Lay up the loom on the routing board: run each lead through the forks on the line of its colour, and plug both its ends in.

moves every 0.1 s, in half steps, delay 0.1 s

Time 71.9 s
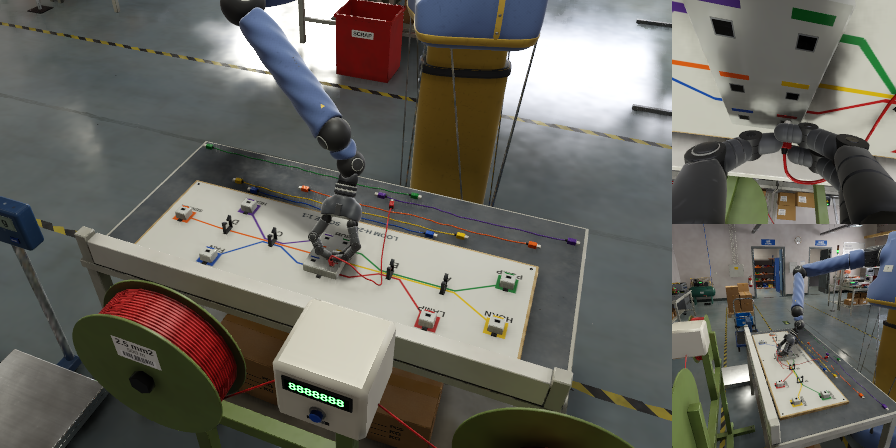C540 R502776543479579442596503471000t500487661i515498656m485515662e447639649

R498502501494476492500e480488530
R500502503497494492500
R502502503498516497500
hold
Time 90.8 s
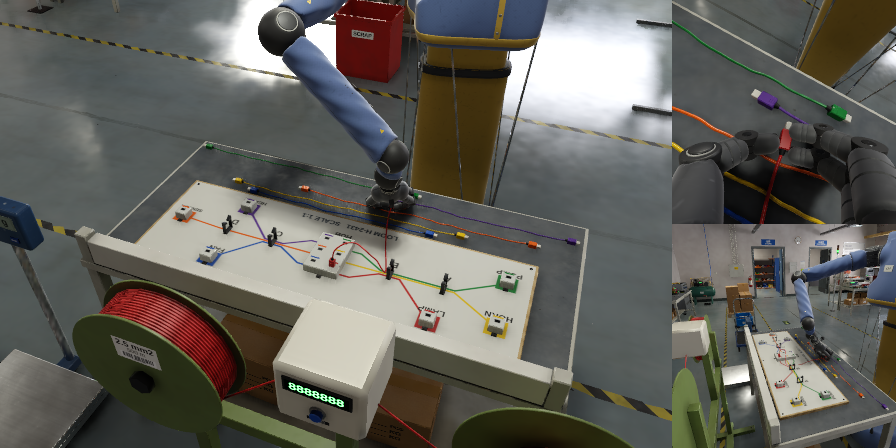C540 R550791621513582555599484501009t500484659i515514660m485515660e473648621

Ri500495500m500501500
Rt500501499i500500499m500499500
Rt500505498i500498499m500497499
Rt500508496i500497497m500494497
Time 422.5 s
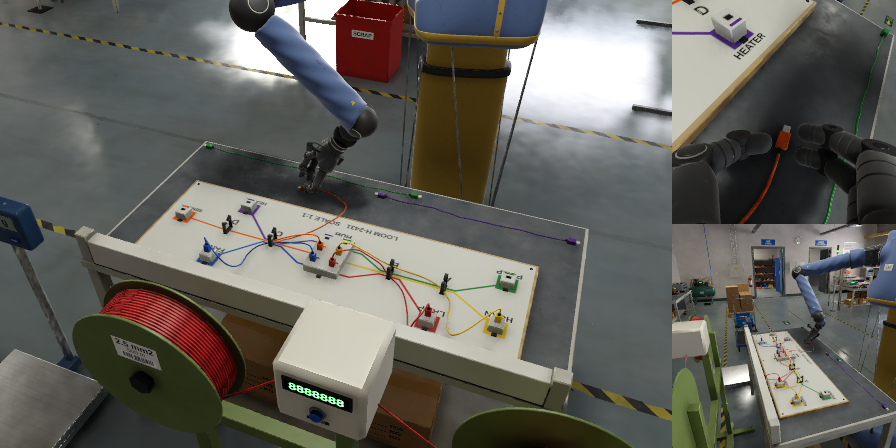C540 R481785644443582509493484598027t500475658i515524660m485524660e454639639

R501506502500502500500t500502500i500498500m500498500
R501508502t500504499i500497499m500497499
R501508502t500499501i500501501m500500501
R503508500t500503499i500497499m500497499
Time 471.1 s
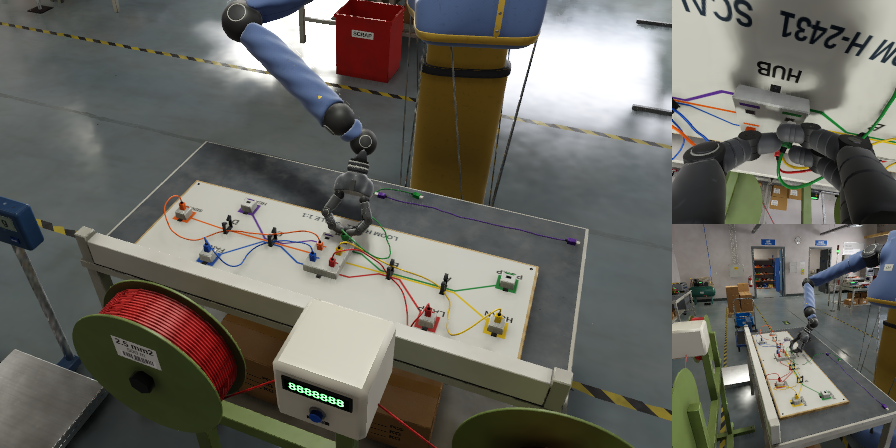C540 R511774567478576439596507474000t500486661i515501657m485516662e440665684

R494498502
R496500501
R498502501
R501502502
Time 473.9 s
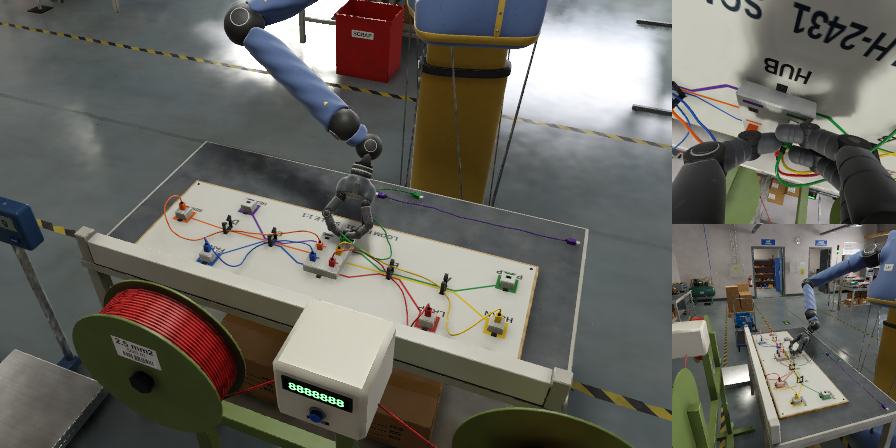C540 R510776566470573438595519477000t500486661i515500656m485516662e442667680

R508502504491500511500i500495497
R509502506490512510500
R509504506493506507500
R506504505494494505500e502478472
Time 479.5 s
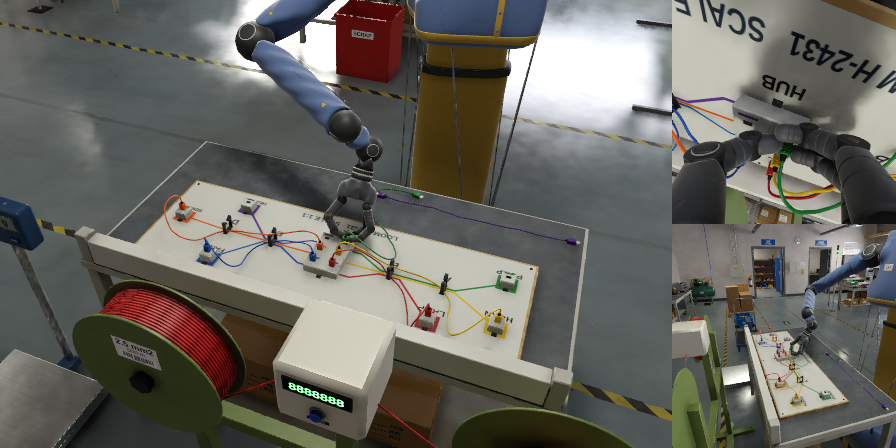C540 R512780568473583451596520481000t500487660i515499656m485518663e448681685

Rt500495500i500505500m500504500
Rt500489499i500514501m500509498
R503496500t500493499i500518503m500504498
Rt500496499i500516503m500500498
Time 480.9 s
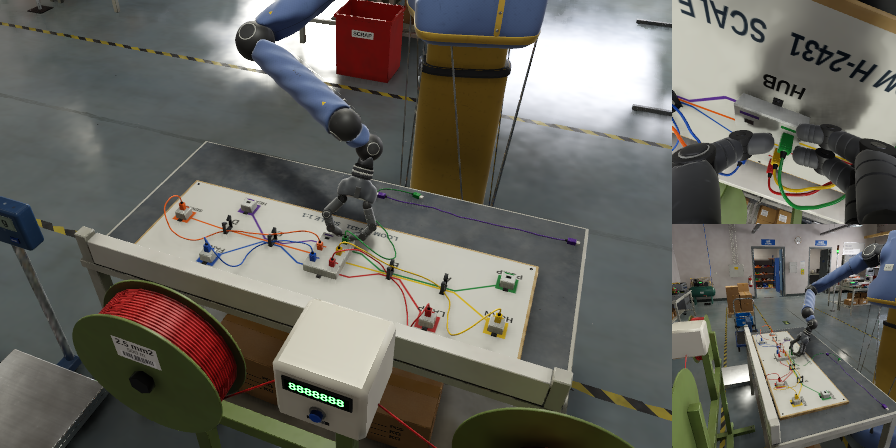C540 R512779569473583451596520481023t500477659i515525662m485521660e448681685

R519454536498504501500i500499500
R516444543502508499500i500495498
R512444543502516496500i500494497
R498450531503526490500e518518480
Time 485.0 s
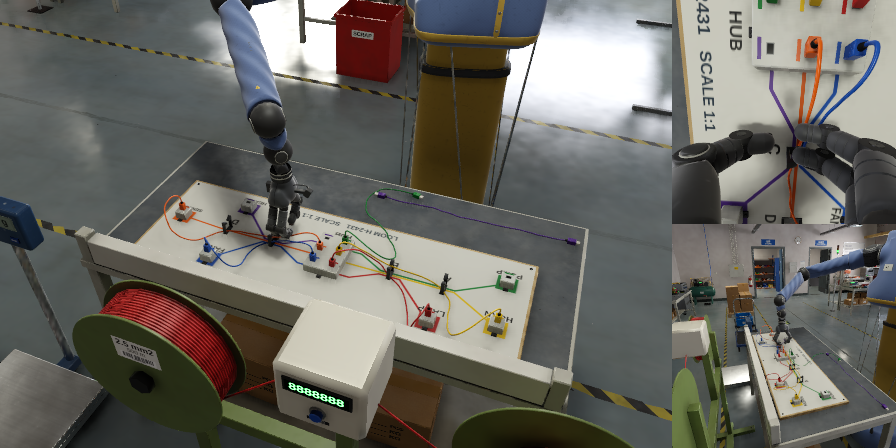C540 R471777577505600498460501408021t500477659i515521660m485521660e437644671

R502522503498500501500
R501522502
R500518500
R499512496
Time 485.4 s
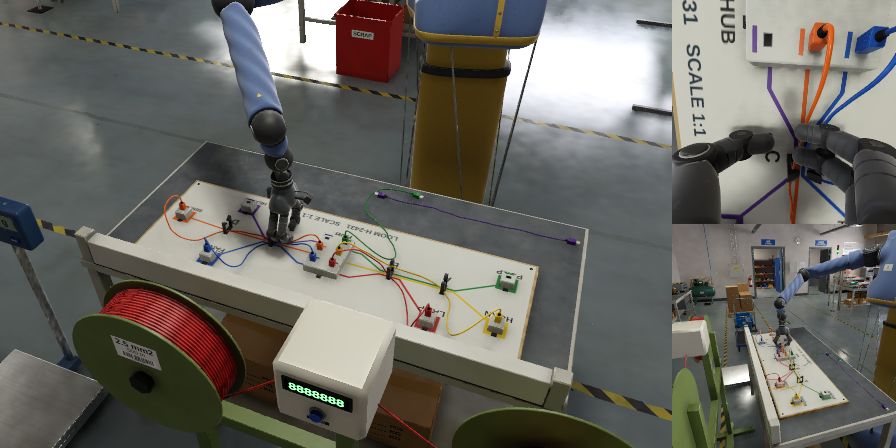C540 R471783577505600498460500408021t500477659i515521660m485521660e438645670

R500506493
R499500491
R499488491
R498478494
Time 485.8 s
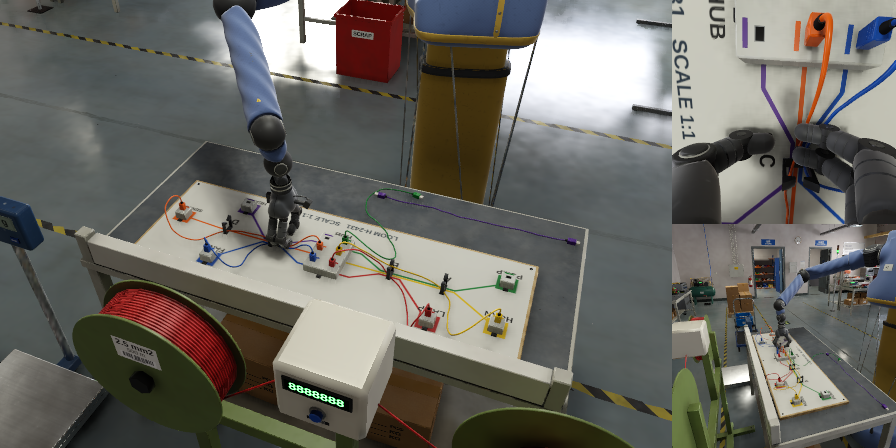C540 R470785575505600498460500408021t500477659i515521660m485521660e439647669

R502468499
R501464502
R501462502
R503460500
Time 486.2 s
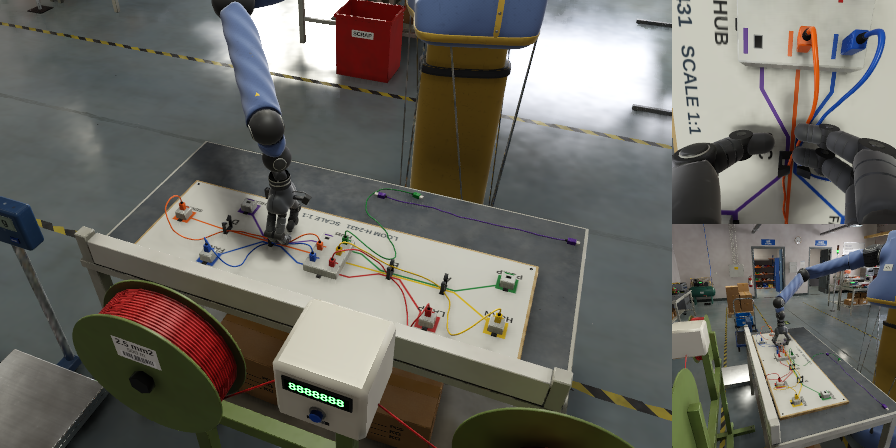C540 R470780574504600497460499408021t500477659i515521660m485521660e438644670

R504456502e494478502
R503452500
R503458500
R501470502
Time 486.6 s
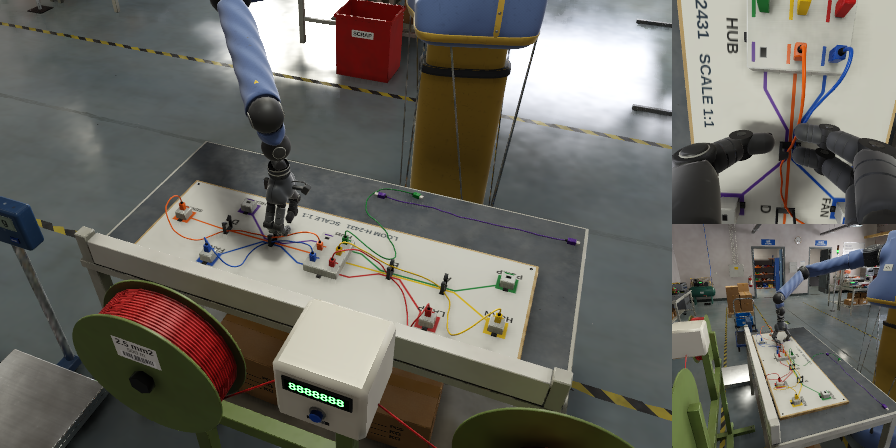C540 R470771574504600497460499408021t500477659i515521660m485521660e436640671

R501482502
hold
hold
hold
hold
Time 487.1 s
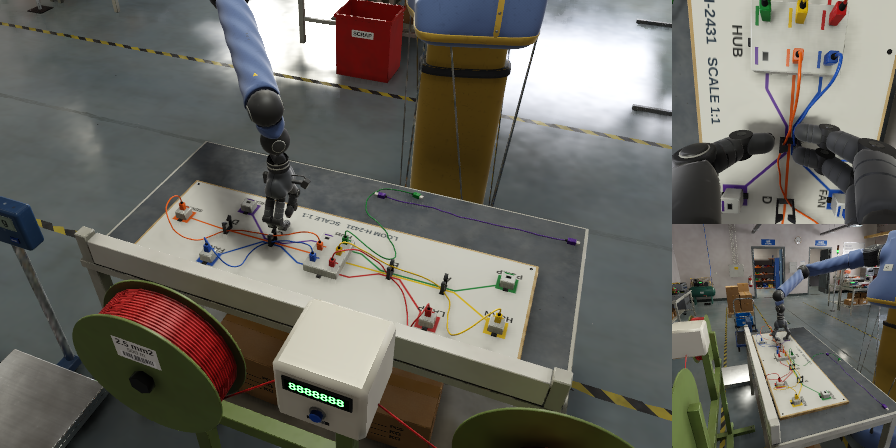C540 R470767574505600498460500408021t500477659i515521660m485521660e436638672

R510490507493500497500t500497500i500503500m500503500
R519482513486502495500
R531470522477502492500
R544460530468502486500
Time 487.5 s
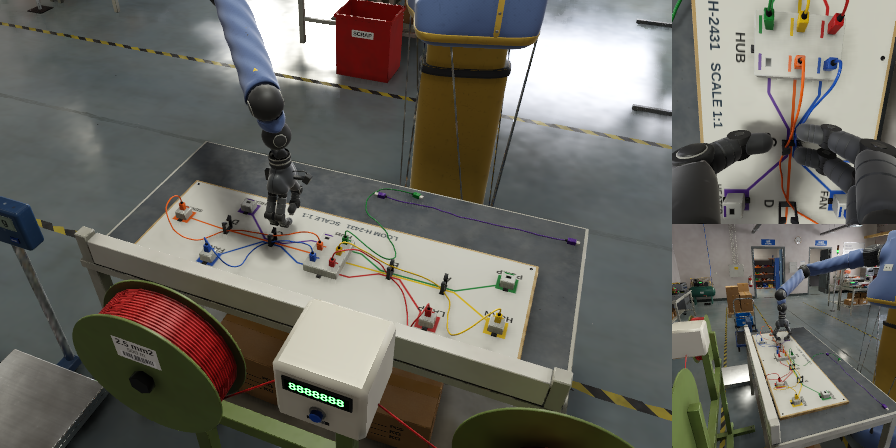C540 R473765576507599491460494409026t500475659i515524660m485523660e434638677

R558456542460502482500
R568456547454502477500
R579468551452502475500
R587482555454502474500
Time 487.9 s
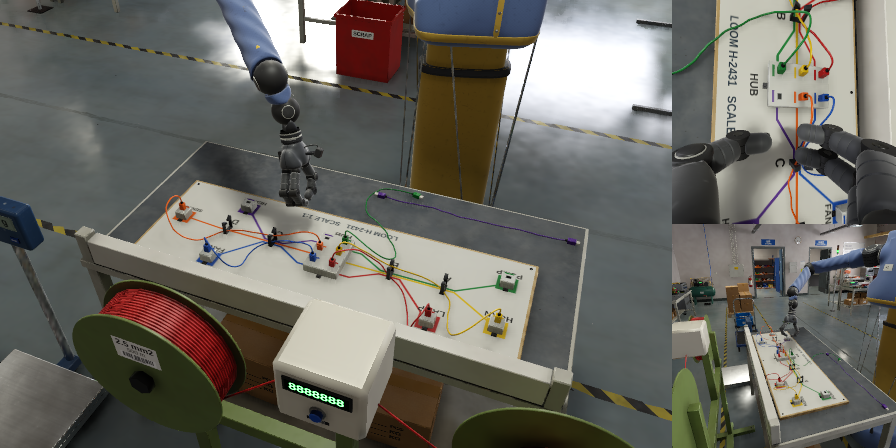C540 R486757584519591463456474414027t500474659i515524660m485524660e427633702

R594498558457502472500
R599510562463500470500
R603516564469498471500
R606520564476498473500e502520513
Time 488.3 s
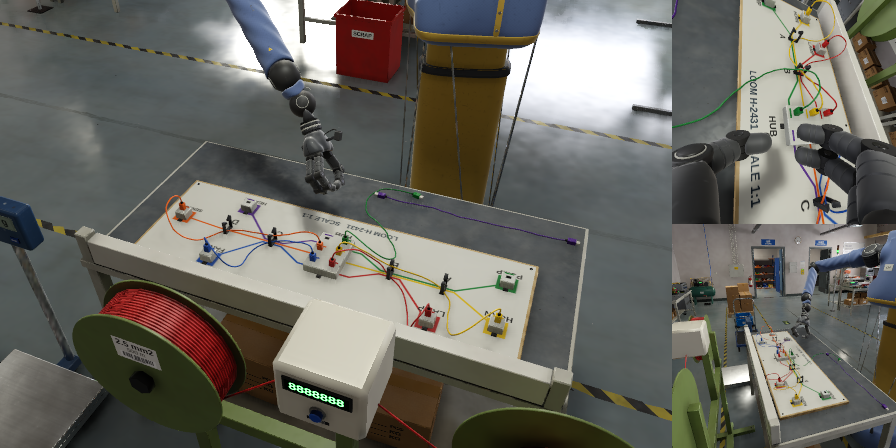C540 R507757596534573440449461423027t500474659i515524660m485524660e425631720

R607522566485496476500e504528499
R607520563490494480500
R607520563497492482500
R609520562504490485500
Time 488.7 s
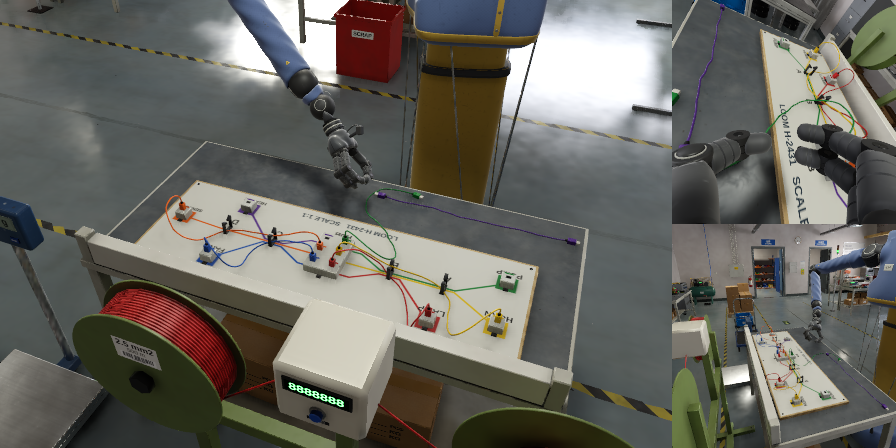C540 R529761609546561435445462425027t500474659i515524660m485524660e426638721

R605522560511490492500
R604526558516490498500
R602534555522490506500e514544455
R598542553527490513500e520550439
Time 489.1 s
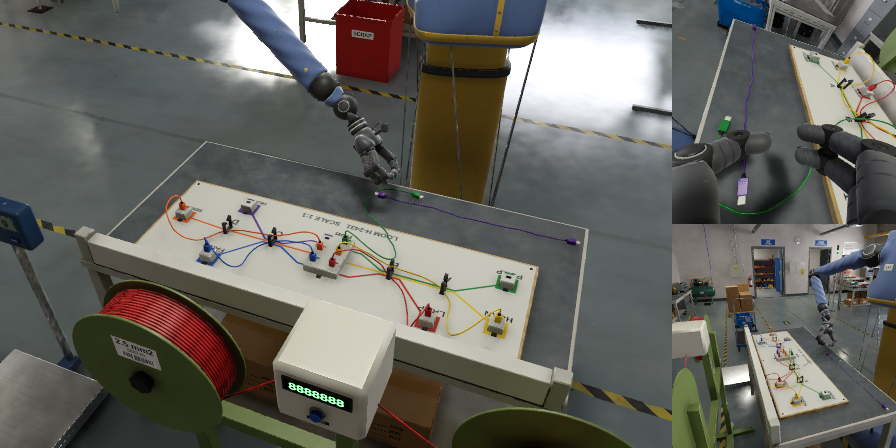C540 R552767622553564445449472419027t500474659i515524660m485524660e428647716

R587550545527492517500e525556432
R573554539526494518500e529558432
R553548528519496516500e527548441
R534540520513498511500e521534458
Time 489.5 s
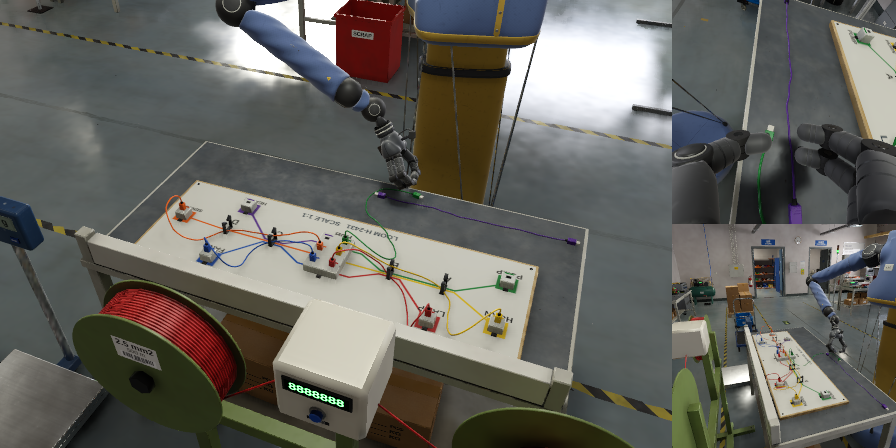C540 R569779631547579460456482412027t500474659i515524660m485524660e434661702

R518528511
R507518503
R503508500501498502500
hold
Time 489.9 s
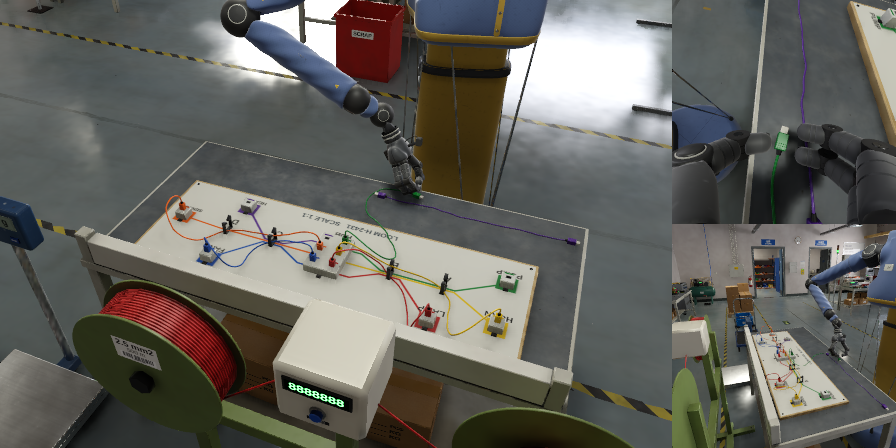C540 R572785633545582464457484411027t500474659i515524660m485524660e438667696

hold
R501498502
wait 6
R503500500
hold
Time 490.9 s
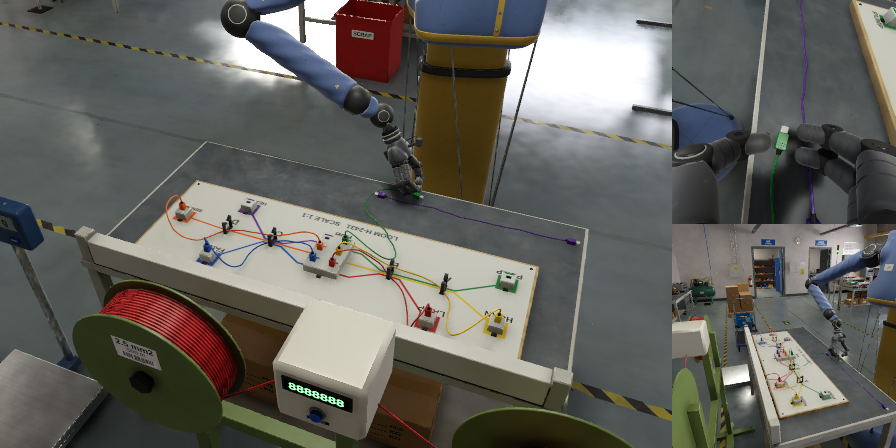C540 R572785633545582464458484411027t500474659i515524660m485524660e438667696

hold
hold
R502500503t500503499i500499499m500499499
R502504506500496500500t500506498i500496498m500496498
R502506506t500503499i500498499m500498499
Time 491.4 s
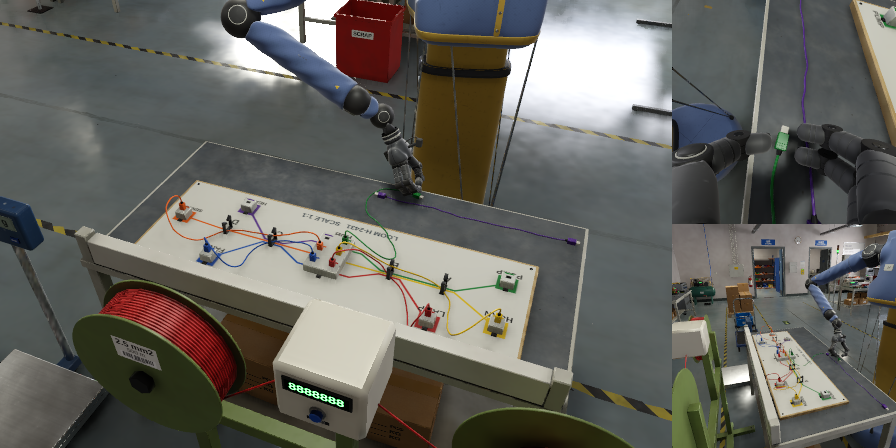C540 R572786633545582464458484411026t500476658i515524660m485524660e438667696

R502508503t500505499i500496499m500496499
R504508502t500507497i500494498m500494498
R501508502t500508497i500493498m500494498
R501510502t500496502i500502502m500502502
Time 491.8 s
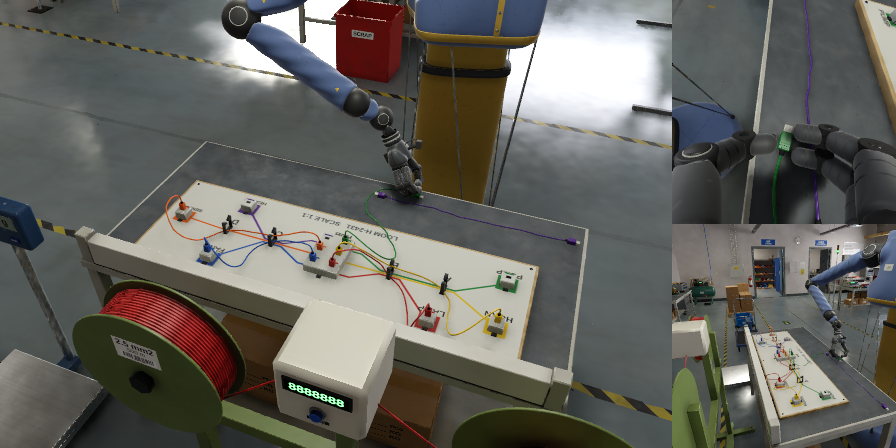C540 R573788634546582465459484410014t500483656i515519658m485519658e438668695

R501510502i500504502
R501508502
R501508502
R503508500
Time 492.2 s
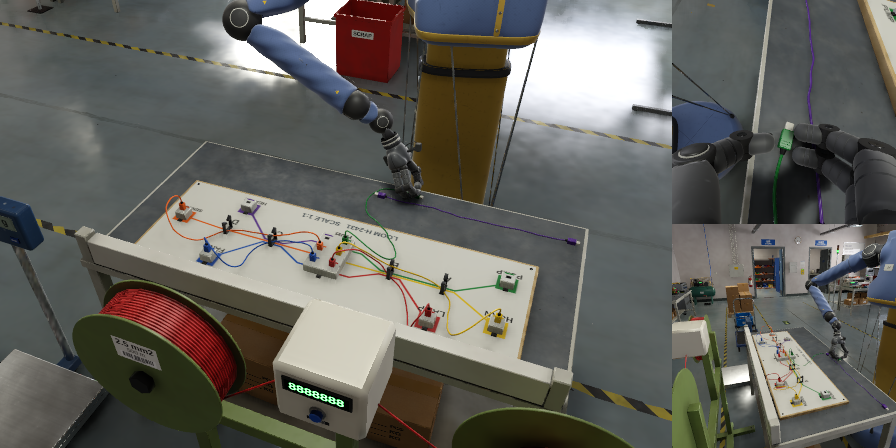C540 R572791634546582465459484410021t500478659i515521660m485521660e439669695

R501498502
R502496503
hold
R503498500
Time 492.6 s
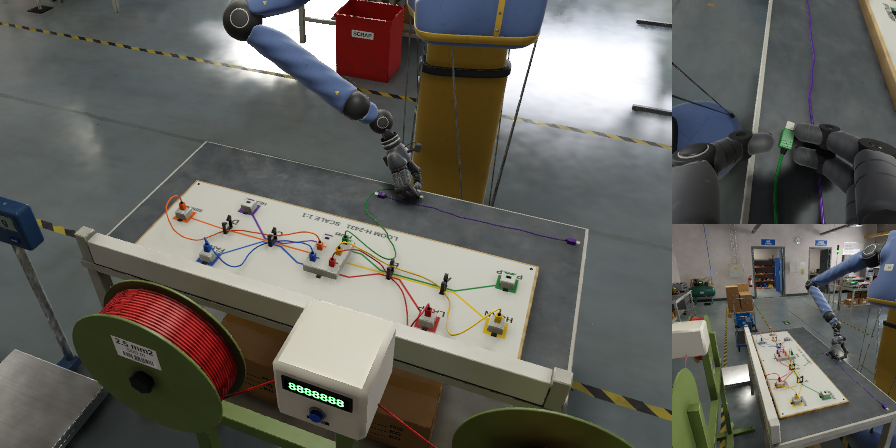C540 R572791634545582465459484410022t500477659i515521660m485522660e439669696

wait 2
Rt500502500m500499500
Rt500506500i500495500m500495500
hold
Rm500495500
Rt500503500i500495500m500495500
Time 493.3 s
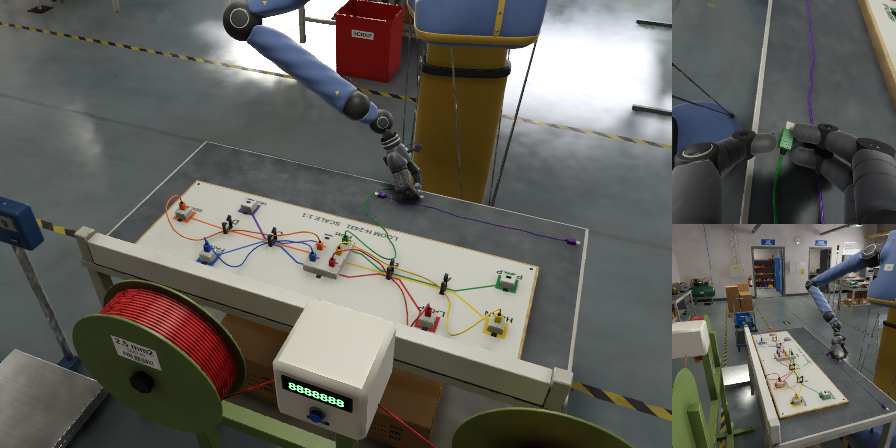C540 R572791634546582465459484410015t500481659i515518660m485519660e439669696

Rt500503500i500495500m500495500
Rm500495500
Rt500498500i500495500m500501500
Ri500495500
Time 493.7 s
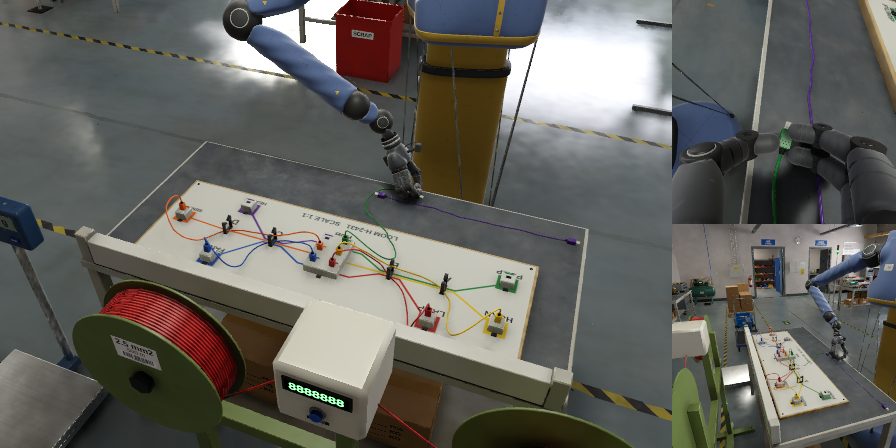C540 R572791634545582465459484410008t500484659i515513660m485515660e439669696

Ri500495500
Rt500501499i500501500m500499500
Rt500505498i500499499m500496499
Rt500508497i500498498m500494498
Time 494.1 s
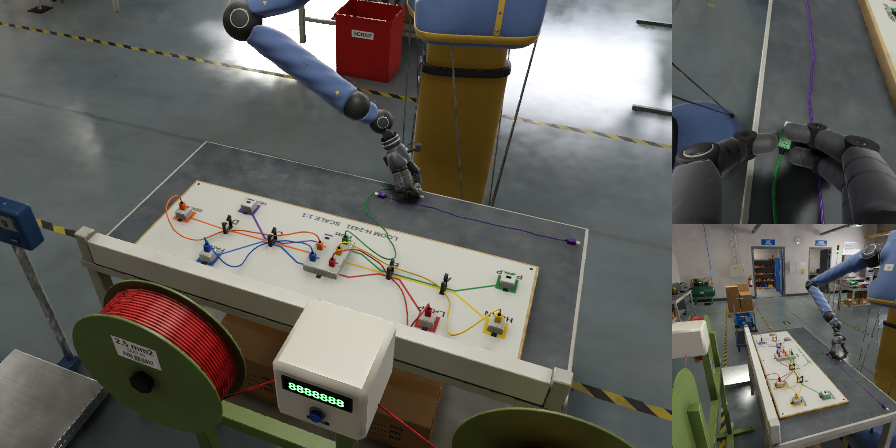C540 R572791634546582465459484410008t500482659i515508660m485516660e439669696

Rt500508496i500496497m500493497
Rt500506497i500497498m500494498
R503498500m500493497
Rt500507496i500499500m500492497
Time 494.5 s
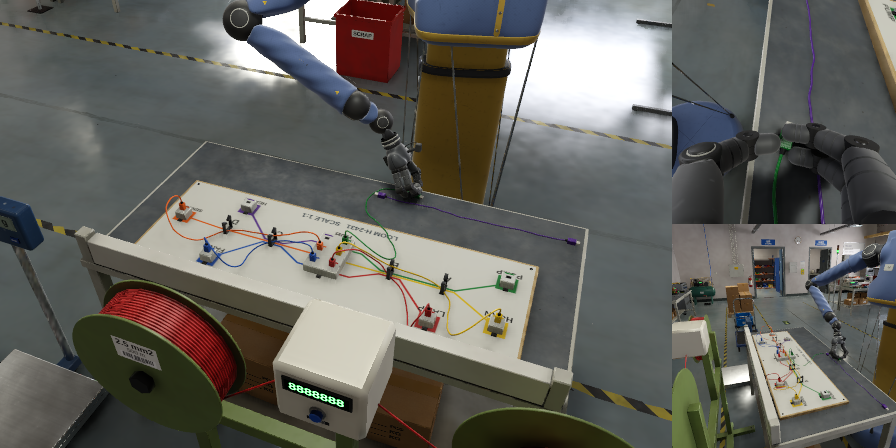C540 R572791634545582465459484410004t500484658i515506657m485516660e439669696

hold
Rt500505498m500493498
Rt500503498i500502501m500495498
R501494502t500505497i500500501m500493497
R503486500t500508495i500498499m500490496
